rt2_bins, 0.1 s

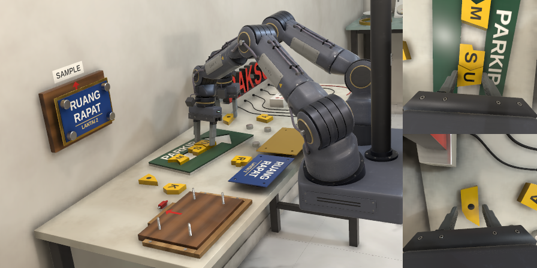R 633 -336 28, 0 0 -100, -99 -16 0, 55. L 568 -41 35, 3 19 -98, 99 -17 0, 54. Base. Camera -345 1438 682, 50 -80 -34, -86 -49 -11

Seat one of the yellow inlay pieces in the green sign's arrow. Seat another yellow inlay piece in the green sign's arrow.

0 128 128 126 128 128 128 127 128 128 126 128 128 128 152 128 128 128
